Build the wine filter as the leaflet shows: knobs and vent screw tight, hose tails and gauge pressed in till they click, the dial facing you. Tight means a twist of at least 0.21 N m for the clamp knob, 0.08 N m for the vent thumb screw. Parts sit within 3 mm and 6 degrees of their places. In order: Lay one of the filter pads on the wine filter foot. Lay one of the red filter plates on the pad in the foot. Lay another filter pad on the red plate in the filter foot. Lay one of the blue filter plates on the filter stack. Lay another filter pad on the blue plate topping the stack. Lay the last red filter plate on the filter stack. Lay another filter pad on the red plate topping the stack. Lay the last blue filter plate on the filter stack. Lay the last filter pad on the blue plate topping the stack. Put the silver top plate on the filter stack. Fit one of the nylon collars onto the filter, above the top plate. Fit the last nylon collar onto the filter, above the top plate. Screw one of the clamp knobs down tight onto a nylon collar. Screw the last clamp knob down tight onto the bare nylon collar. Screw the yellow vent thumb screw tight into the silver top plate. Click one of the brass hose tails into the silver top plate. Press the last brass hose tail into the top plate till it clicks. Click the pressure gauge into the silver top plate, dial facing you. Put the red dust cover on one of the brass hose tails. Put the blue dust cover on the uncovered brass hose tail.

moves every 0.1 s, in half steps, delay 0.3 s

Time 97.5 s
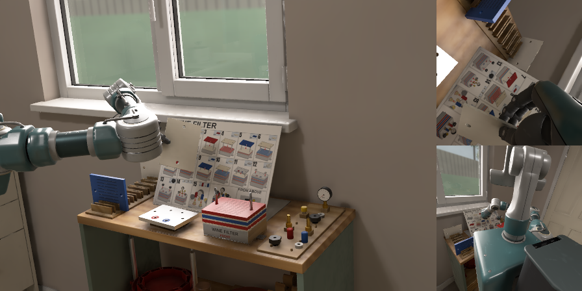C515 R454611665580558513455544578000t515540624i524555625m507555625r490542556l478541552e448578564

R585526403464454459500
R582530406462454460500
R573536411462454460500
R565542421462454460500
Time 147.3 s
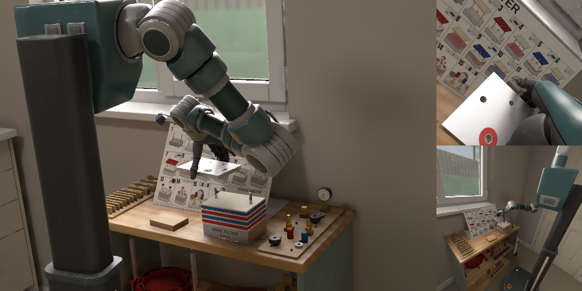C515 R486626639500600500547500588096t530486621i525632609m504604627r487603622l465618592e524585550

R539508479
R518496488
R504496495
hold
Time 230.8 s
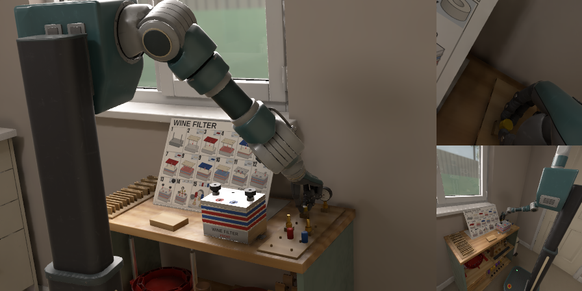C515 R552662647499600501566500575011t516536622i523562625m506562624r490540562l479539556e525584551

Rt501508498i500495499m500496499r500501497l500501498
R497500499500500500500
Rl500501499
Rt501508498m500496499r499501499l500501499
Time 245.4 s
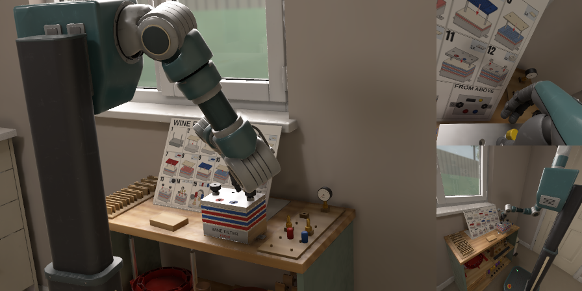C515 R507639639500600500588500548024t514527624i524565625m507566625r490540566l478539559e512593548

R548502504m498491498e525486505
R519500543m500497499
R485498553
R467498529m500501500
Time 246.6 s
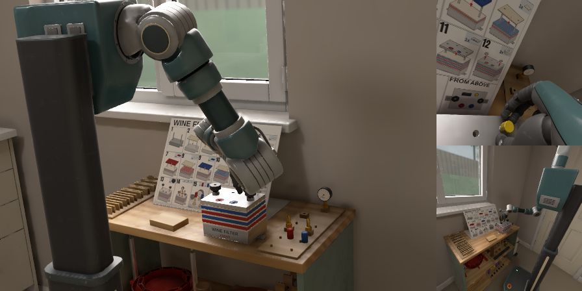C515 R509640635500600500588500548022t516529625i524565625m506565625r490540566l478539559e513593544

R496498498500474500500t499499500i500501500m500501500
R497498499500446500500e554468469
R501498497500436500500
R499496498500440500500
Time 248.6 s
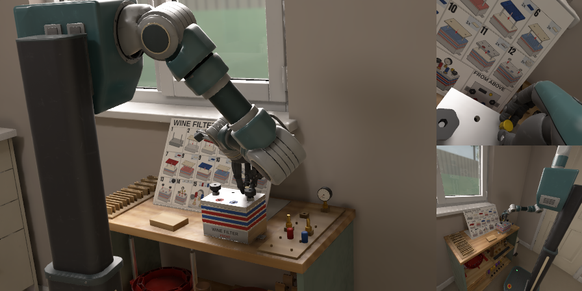C515 R509640635499600500562501579008t515536624i523559625m505559624r490540564l479539557e524585537

R499498496500546500500r500500497l500500498
R498498497500544500500
R497498499499544498500t506538479i494486494m499481490r500501497l500500498
R498498501499546498500t505533483i492491496m499484492l500501498
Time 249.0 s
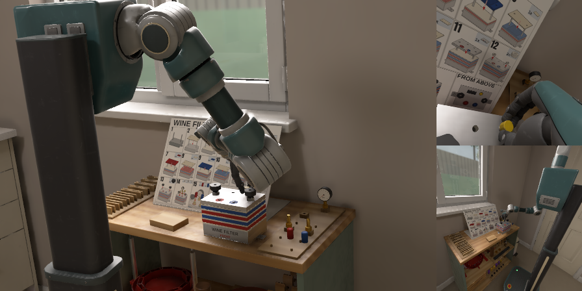C515 R509640635499600500583501556008t514535624i524558624m506559624r490540561l479540555e517590541

R499498498500546500500t507529487i493493497m500486493r500501498e466512532
R502498496500542500500t509525489m502487494r500501499l500501499
R501498494499526498500t510522491i496491496m501487494r500501499l500501499
Rt510521491i496492496
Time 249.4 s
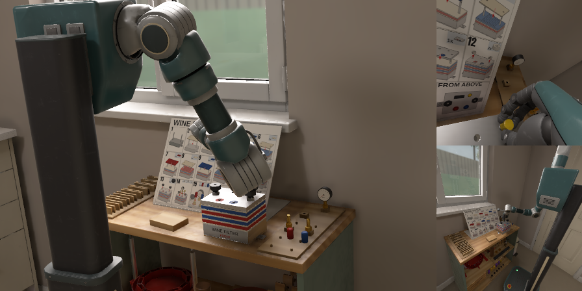C515 R509640635499600500597501526005t510538622i525555624m504559625r490541557l479540552e507595547

Rt510521492m500488495r499501499
Rt510522491m500487494r499501499
Rt508518493i497491497m500489495
R499498496t502507498i499496499m500497499r501500500
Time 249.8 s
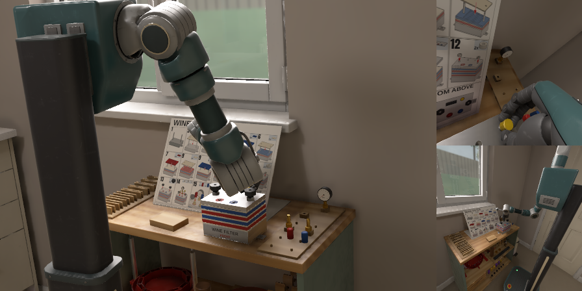C515 R509639635500600500599500511007t511537623i525558625m505560625r490542556l478541551e503596551

R499496498t499500500i500499500m500502501
R499496498t499500499i500500499m500503500
R499496498t499499499i500501499m500503500
R498494497t500499499i500501499m500503499
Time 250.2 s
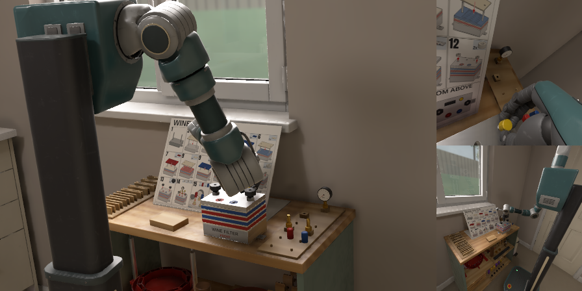C515 R509639635500600500599500511009t512535624i525560625m506559625r490542556l478541551e503596551

R499492498t501495500i500504500m500505500r500499502l500499501
R504480499t503494501i499505501m500503501r499499502
R519468500500498500500t503496501r499499505l501498505
R556474490503486493500i499501501l501499504
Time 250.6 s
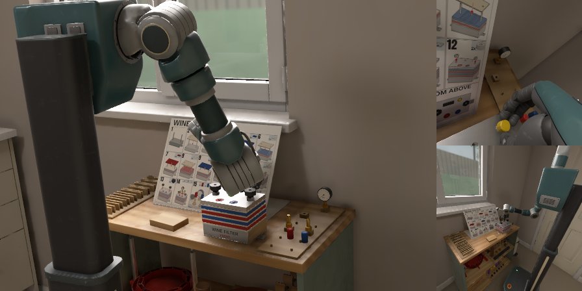C515 R510638635500600500599500511014t511533623i525562624m506562624r491542556l478541551e503596551

R588496478504472488500m501500500
R595536459506462484500t501500501r500500502l500500502e576464412
R582568451507460481500r500500502e564460405
R561582455506464484500t501500500r500500502l500500502e543466424
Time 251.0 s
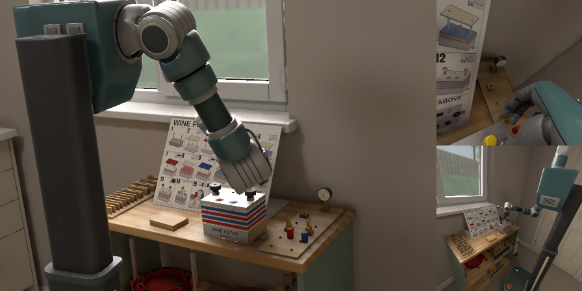C515 R518634634503600501598497518023t514528624i524566626m506565626r490541561l479539555e508595549

R544578469504470488500r500500502l500500502
R524564482502482492500r500500502
R509544492r500500502l500500502
R499522496502498499500l501500501
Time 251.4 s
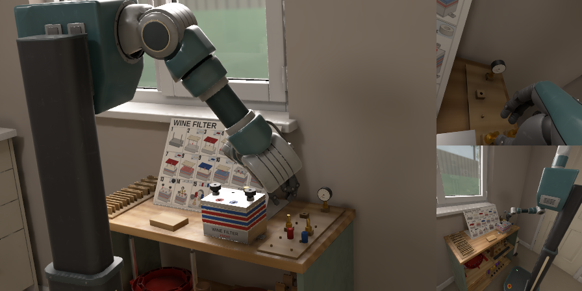C515 R535648625513599507589485542022t515528625i524566626m507565626r490541563l478539557e521587532

R498506497r500499501
hold
R497500499
Rt500502500i500498500m500499500
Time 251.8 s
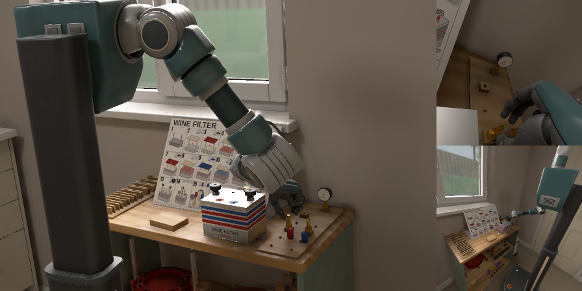C515 R538656624515598509586483547022t515528624i524565626m507565626r490541566l479539559e521587529

R497506502t500505499i500496499m500497499
R495512503t500501500i500499500m500499500
R494518502498500501500
R496520501i500501500
R496518501
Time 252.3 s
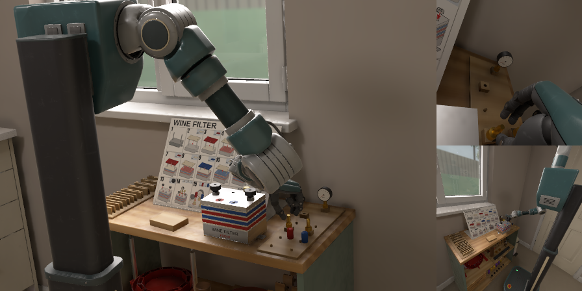C515 R538656624515598509586483547019t515530624i524564626m507564625r490540566l479539559e521587529

R497512499
R500506500
hold
hold
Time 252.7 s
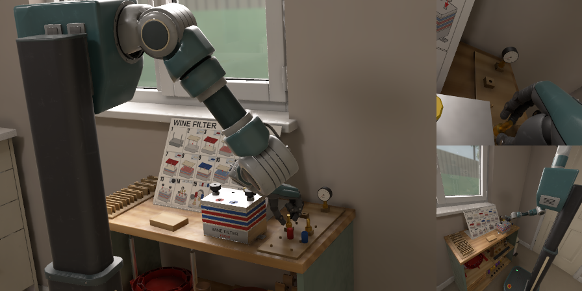C515 R537661624514599508586484548019t515530624i524564625m507564626r490540566l479539559e519588531

hold
Rt500505500i500495500m500494500
R496498498500498500500
Rt500505500i500495500m500494500
R499498498500500500500t500504500i500495500m500494500
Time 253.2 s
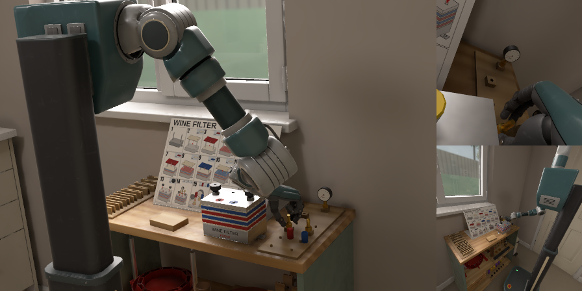C515 R538662624515599508586483548019t515530624i524564625m507564626r490540566l479539559e519589531

Rt500504500i500495500m500499499
Rt500499500i500495500
R497500499t500502500m500497499
R497500499500502500500t501507498i499498499m499494499r500500499
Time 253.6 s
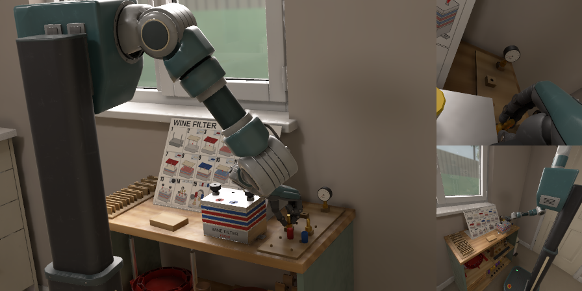C515 R538661624514599508586484548008t515534625i524557626m507557627r490540566l479539559e519588531

Rt501512496i499497498m499493498r500500497l500500497
Rt501512496m499493497
Ri499496498r500500497
Ri499495498m500492496r500500497l501501498
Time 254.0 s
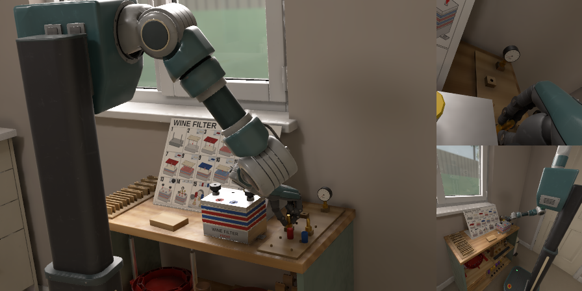C515 R538661624514599508587484547006t515535625i524555626m506557626r490540566l479539559e519589531

R497496499t501510497l501501498
R497482499t501511496i498495498r500500497l501501498
R497462499t501512496m499491496l500500498
R488438503r500501497l500500498e521486491
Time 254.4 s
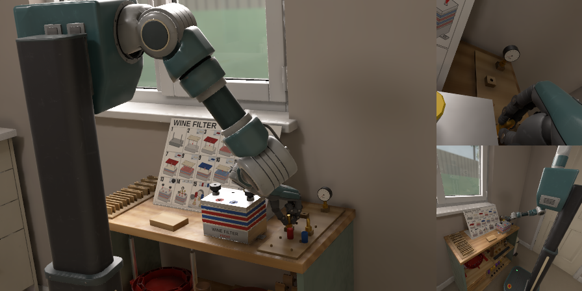C515 R538661624514599508587484547003t515537624i524554625m506557626r490540562l479540556e519589531

R474418508l500500498e519486497
R457398514502500499500e514490503
R439386513r500501498l500501498e507498510
R418392511e493510522
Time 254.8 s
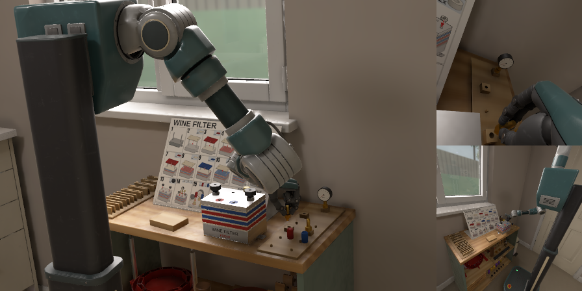C515 R536652625514599508587484547003t515538624i523554625m506557627r490540558l479540553e521587530

R397410508e473522532
R376450505499500498500r499502499e450534537
R366490500e432540535
R375520499e429538527
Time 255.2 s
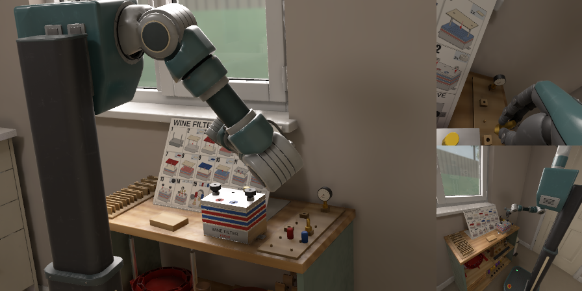C515 R522630627515599509586483547003t515538624i523554625m506557627r490541556l478541551e522587532

R396534499e438530519
R432538499
R466534499
R487520499
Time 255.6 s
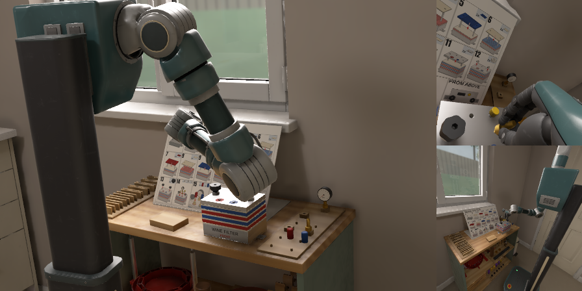C515 R496628627516598508586482547003t515538624i523554625m506557627r490543556l478541551e509595539

hold
hold
R497500499
R497502499497500499500
